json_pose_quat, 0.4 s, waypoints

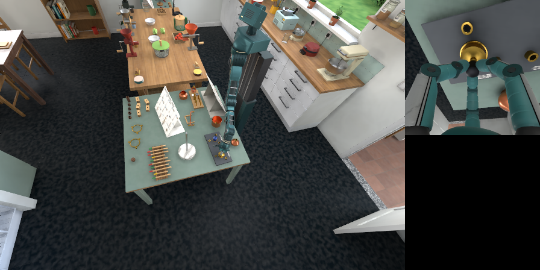R 303 402 90, 1 1 -100, -73 -68 -1, 14, tips 0 -15 151, 13 8 151, -14 8 151. Base. Camera 817 929 1443, -26 -47 -84, -92 39 6
{"arm": {"position": [0.303, 0.402, 0.090], "rotation": [0.004, -0.916, 0.401, -0.002], "gripper": 0.014, "thumb": [0.000, -0.015, 0.151], "index": [0.013, 0.008, 0.151], "middle": [-0.014, 0.008, 0.151]}, "base": [0.000, 0.000, 0.000]}

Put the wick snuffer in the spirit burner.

{"arm": {"position": [0.302, 0.401, 0.080], "rotation": [0.003, -0.916, 0.401, -0.010], "gripper": 0.011, "thumb": [0.000, 0.007, 0.138], "index": [-0.015, -0.008, 0.130], "middle": [0.014, -0.008, 0.130]}}
